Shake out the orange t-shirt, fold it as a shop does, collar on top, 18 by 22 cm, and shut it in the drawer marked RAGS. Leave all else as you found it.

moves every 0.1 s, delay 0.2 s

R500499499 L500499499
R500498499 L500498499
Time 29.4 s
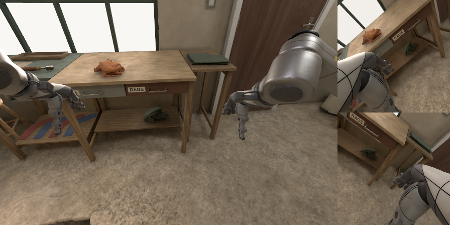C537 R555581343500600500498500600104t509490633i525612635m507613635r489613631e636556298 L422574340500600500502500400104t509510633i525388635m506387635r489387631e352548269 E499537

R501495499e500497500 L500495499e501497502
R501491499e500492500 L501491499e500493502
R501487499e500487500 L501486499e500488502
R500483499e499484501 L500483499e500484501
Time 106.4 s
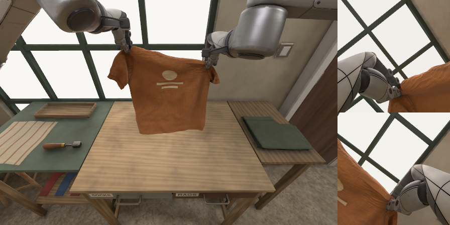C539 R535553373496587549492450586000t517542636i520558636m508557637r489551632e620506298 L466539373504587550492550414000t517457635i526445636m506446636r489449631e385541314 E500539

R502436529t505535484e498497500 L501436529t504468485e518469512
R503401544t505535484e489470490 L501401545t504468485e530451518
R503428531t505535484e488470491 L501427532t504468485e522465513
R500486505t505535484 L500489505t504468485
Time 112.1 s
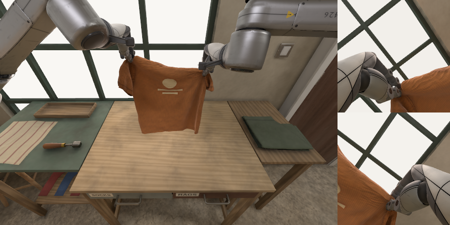C539 R535556381496587550492450586000t517542636i520558636m508557637r489551632e620511302 L466542380504587550492550414000t517457635i526445636m506446636r489449631e385547314 E500539

R499499498t505535484e485469492 Lt504468485
Rt505535484e483469491 Lt504468485
Rt505535484e480469491 Lt504468485
Rt505535484e478469491 Lt504468485
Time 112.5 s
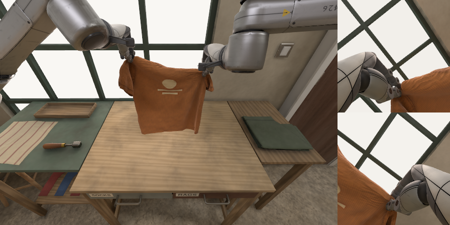C539 R534557381496586550492450586000t517542636i520558636m508557637r489551632e616501299 L466543380504587550492550414000t517457635i526445636m506446636r489449631e384547314 E500539

Rt505535484e476469491 Lt504468485
R501499501500500500500t505535484e477474493 L500500501t504468485
R501500508500499500500t505535484e484487500 L500501508t504468485
R501502518500498500500t505535484 L500503518t504468485
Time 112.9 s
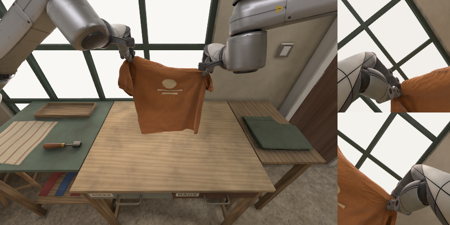C539 R534556381495586550492450586000t517542636i520558636m508557637r489551632e608488294 L466543380504587550492550414000t517457635i526445636m506446636r489449631e384547314 E500539

R501505529500497500500t505535484 L501505530500501500500t504468485
R502507537500495500500t505535484 L501507538t504468485e511512508
R502507540500495500500t505535484 L501507540t504468485
R502506539500495500500t505535484 L500507539501501499500t504468485
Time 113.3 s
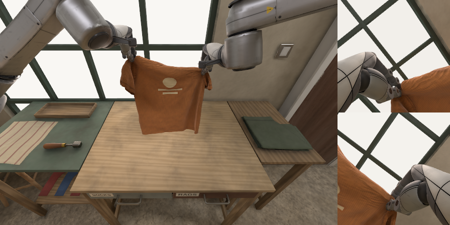C539 R535558388494587550490450586000t517542636i520558636m508557637r489551632e603486296 L466544388504587549492550414000t517457635i526445636m506446636r489449631e386549315 E500539

R501505538501495501500t505535484e486513520 L500505538t504468485
R501505538501494501500t505535484e484513521 L499506538t504468485
R501506539501494500500t505535484 L500506539501501500500t504468485
R501506540501495500500t505535484 L500506540t504468485
